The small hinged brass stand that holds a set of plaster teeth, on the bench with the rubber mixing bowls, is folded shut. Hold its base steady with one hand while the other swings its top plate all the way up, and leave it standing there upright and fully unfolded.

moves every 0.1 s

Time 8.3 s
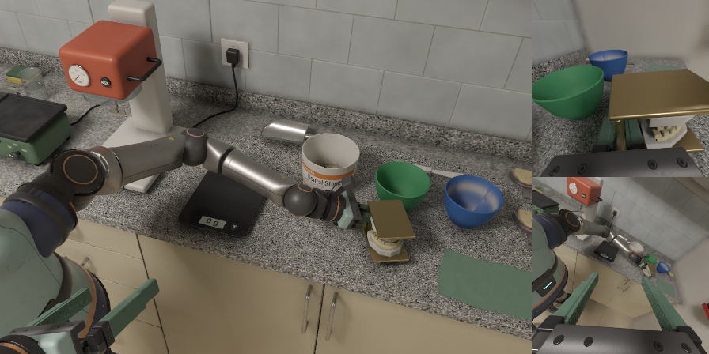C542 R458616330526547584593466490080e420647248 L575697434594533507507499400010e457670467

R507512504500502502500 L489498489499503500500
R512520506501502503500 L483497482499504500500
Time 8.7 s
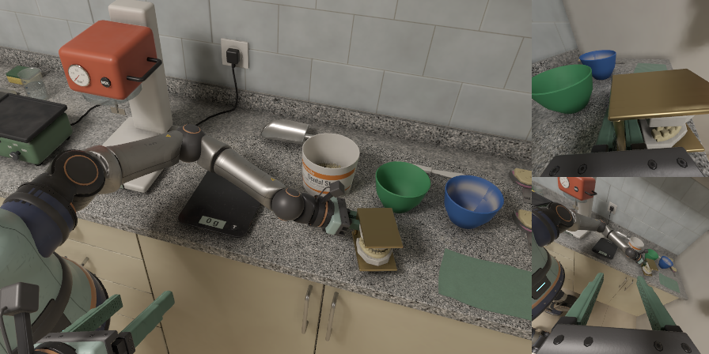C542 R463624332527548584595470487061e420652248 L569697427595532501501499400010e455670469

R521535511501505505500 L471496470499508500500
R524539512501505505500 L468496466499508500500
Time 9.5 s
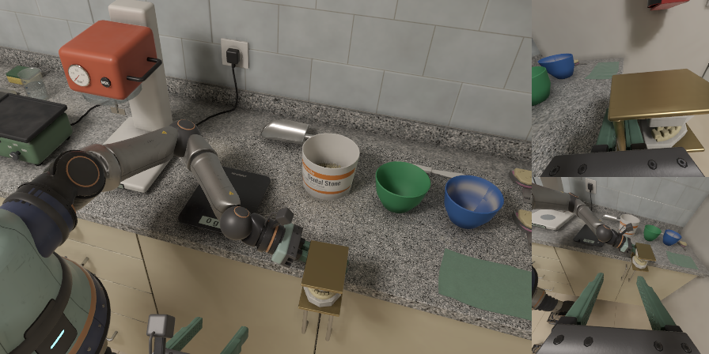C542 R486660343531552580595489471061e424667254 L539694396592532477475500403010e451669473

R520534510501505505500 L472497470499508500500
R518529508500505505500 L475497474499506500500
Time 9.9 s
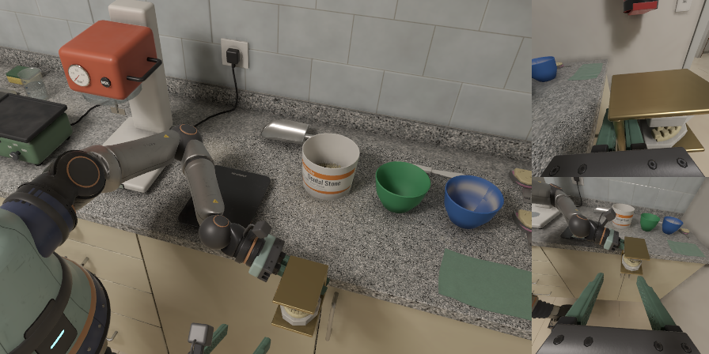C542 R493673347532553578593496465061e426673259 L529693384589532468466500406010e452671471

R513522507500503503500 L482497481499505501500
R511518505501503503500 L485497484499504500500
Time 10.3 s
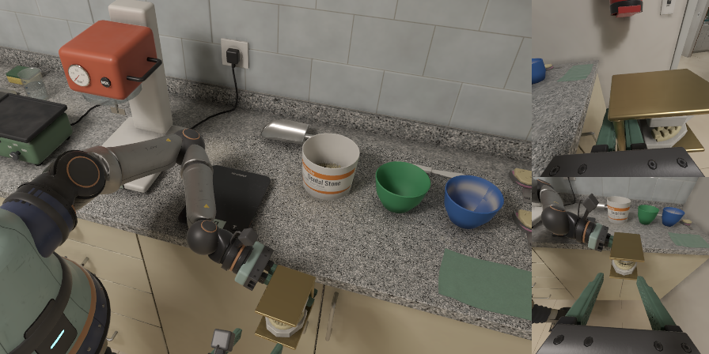C542 R498680349532554578592500462061e427676262 L523693378587532463462499408010e453673470

R503504501
hold
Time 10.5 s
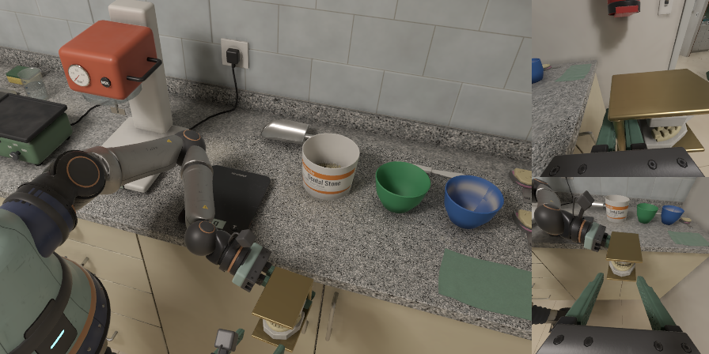C542 R498681350533555577592500461061e428676263 L522692377587532463461499408010e453673469

hold
hold
R504501506
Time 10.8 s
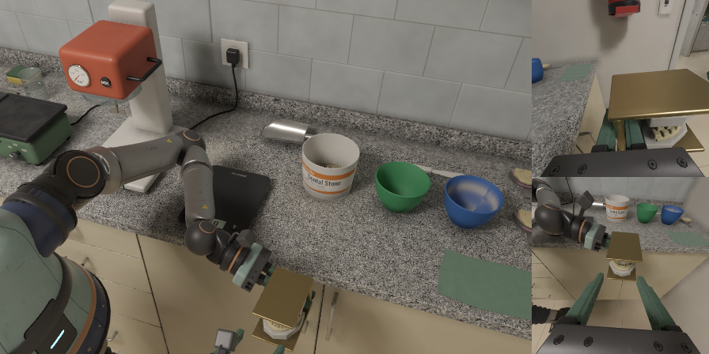C542 R498681350533555577592500461061e427676262 L522693377587532463461499408010e453673469

R509502513
R511504518
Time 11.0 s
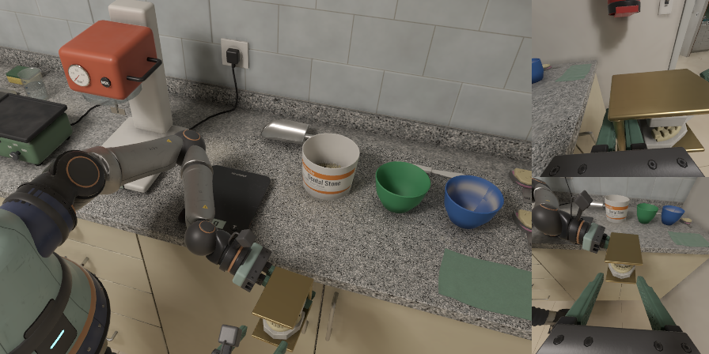C542 R500682352533555577592500461061e429676265 L522693377587532463461499408010e453673469

R511504518
R508493513
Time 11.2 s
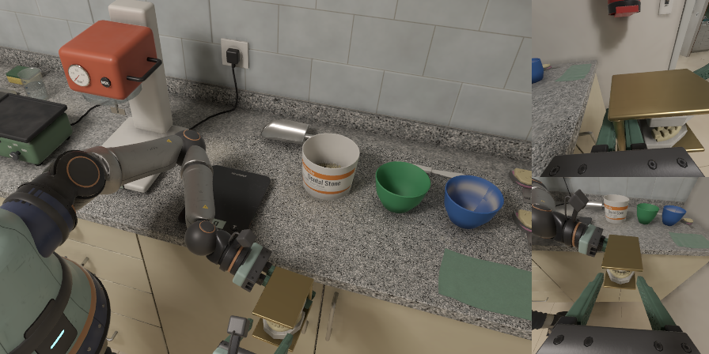C542 R503683356532555577592501461061e432676268 L522693377587532463461499408010e453673469

R504480508
R502472506499500500500 L499499500
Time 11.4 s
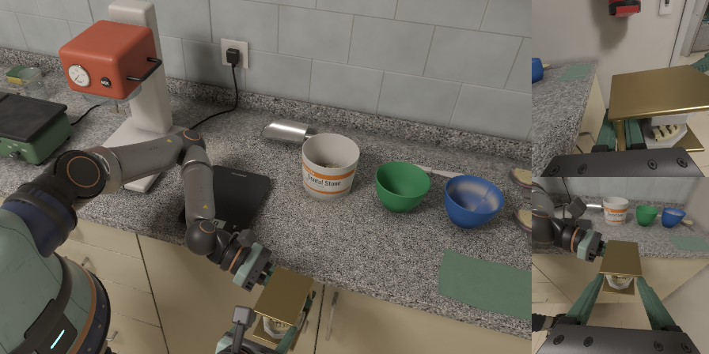C542 R504679358533555577592500461061e433673270 L522692377587532462461499408010e453673469

R503472508498500501500
R504473510497501501500
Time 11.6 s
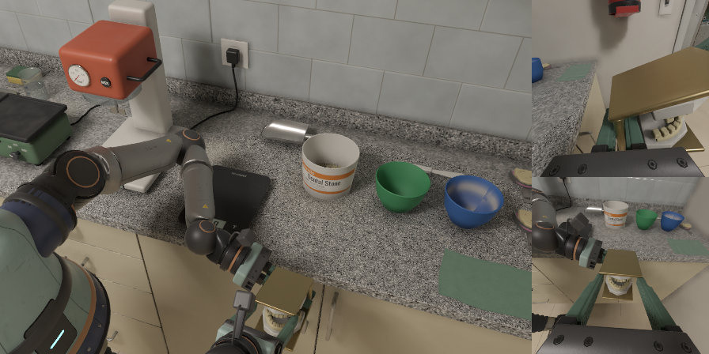C542 R504674359532556577592500461061e436669272 L522692377587532462461499408010e453673469

R505474512497501501500
R506475514497500501500
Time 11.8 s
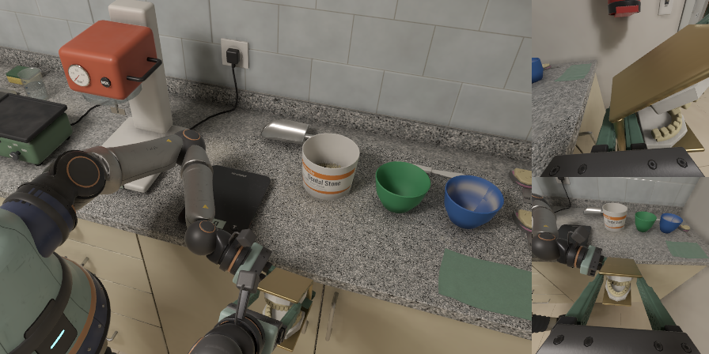C542 R505667362532558575592500460061e439664275 L522693377587532462461499408010e453673469

R507478517497500501500
R508481519497500501500 L500499500500500500500
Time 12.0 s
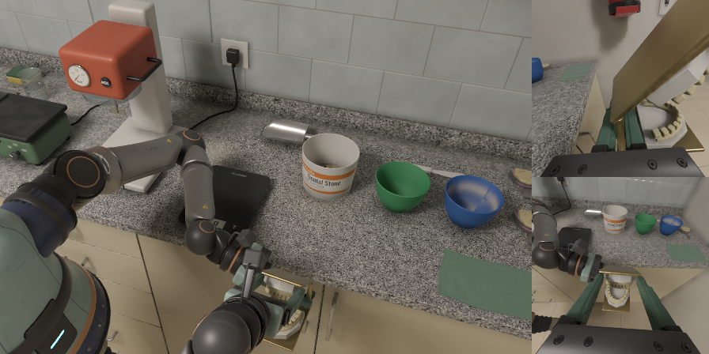C542 R507662366531560573592500461061e441659279 L522693377587532463461499408010e453673469

R509484521498500501500
R509488521498500501500
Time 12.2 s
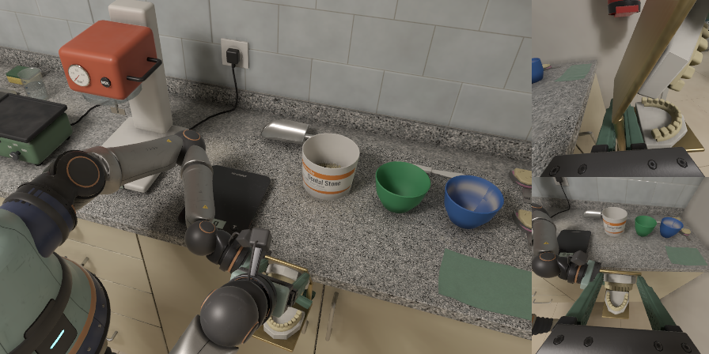C542 R509659370531562572592500461061e443654284 L522693377587532463461499408010e453673469

R509492521497500501500
R508494520
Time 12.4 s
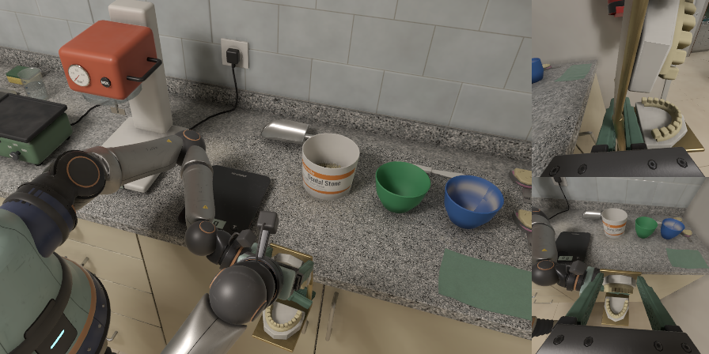C542 R511657375530564571592500461061e445650290 L522693377587532463461499408010e453673469

R508497519498501500500
R508499516498501501500
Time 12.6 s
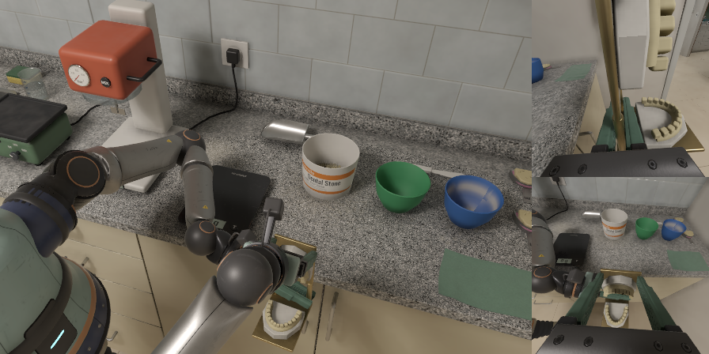C542 R512656378530564570592500461061e446648295 L522693377587532463461499408010e453673469

R507500515
R505502512499500500500
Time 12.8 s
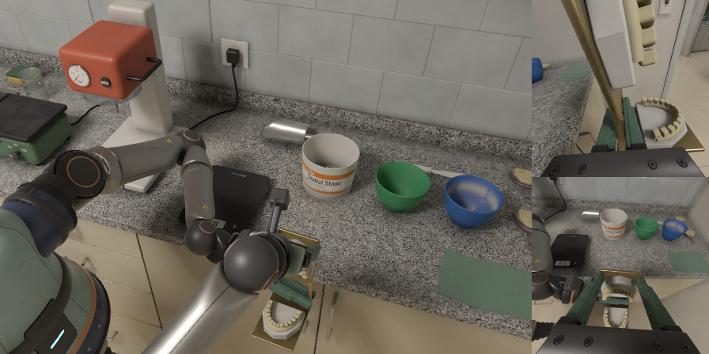C542 R514656382529566569592501460061e446646300 L522693377587532463461499408010e453673469

R504503510499500500500
R504503509499500500500
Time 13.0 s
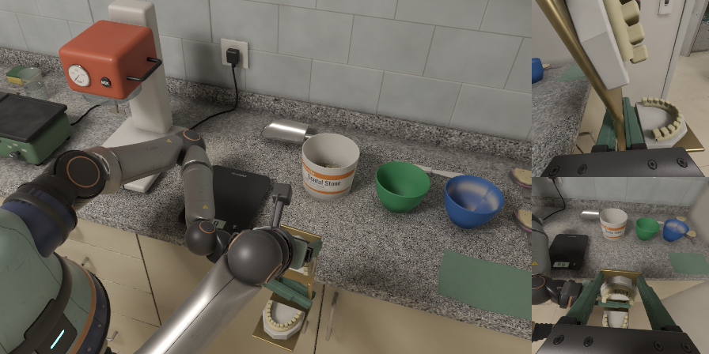C542 R515657384529566569592500461061e446645303 L522693377587532463461499408010e453673469

R503502508
R502501504
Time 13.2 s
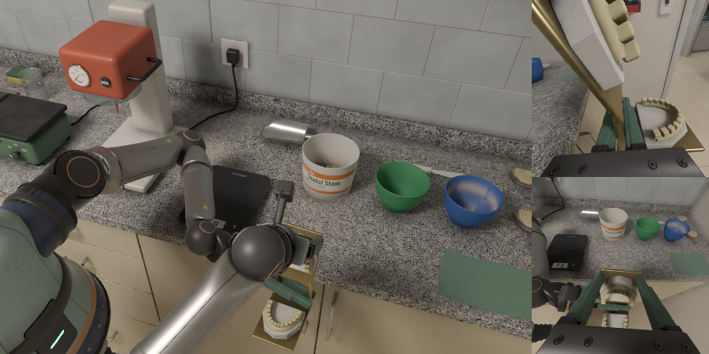C542 R516657386529567568592500461061e446644305 L522693377587532463461499408010e453673469

hold
hold
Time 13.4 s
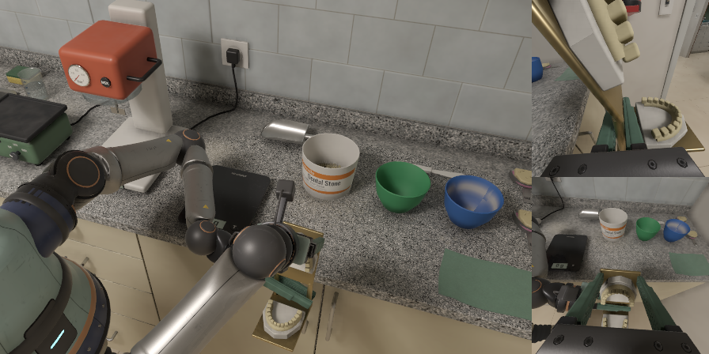C542 R516657386529567568592500461061e446644305 L522693377587532462461498408010e453673469

R496491491
R492482482 L500499501
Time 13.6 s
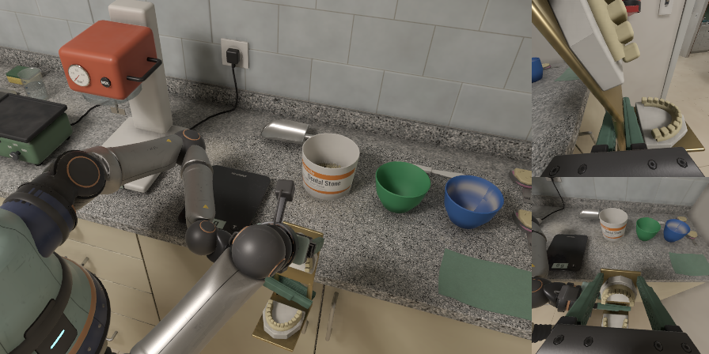C542 R515656385529567568592500461061e446644304 L522693377587532462461499408010e453673469

R490478478 L506499507501498500500
R490480480 L514500515500496501500
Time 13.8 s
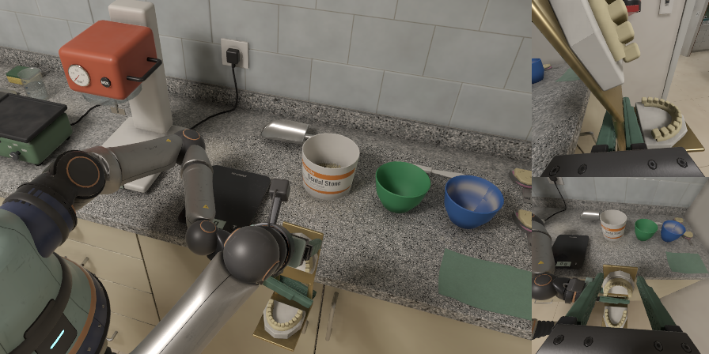C542 R513651380530567568592500460061e446642299 L523693378587532464462500408010e453673469

R492483483 L521500522499495501500
R494487487 L525500526499494500500
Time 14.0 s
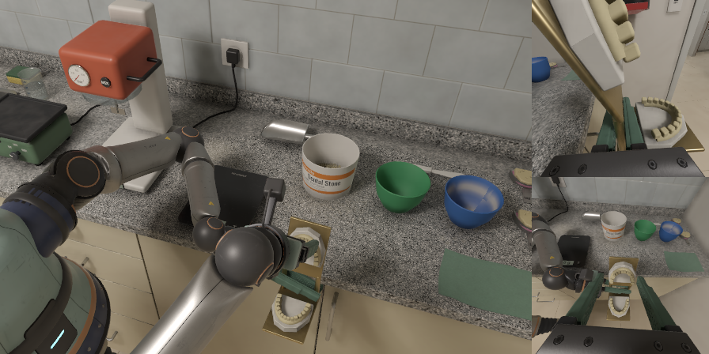C542 R512648377530567568592500460061e445641296 L526693381588533466464500407010e452671471

R496493493 L529501530500493500500e497489506
L532502534500492500500
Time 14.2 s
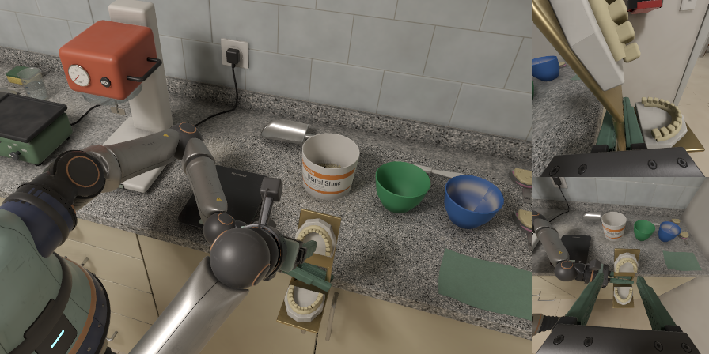C542 R511646375530567568592500461061e445640294 L534694389590533471470500405010e452669472

L534501537499491500500
R500500500 L535502538499490501500
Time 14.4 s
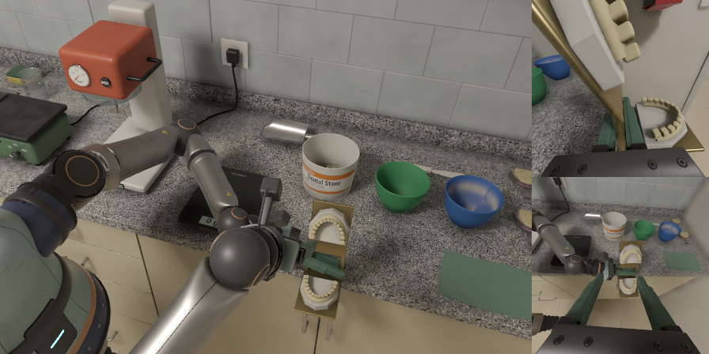C542 R511646375529567568592500461061e445640294 L539694395592532476475500403010e451668473

L535501538499490501500
L535501537500491500500
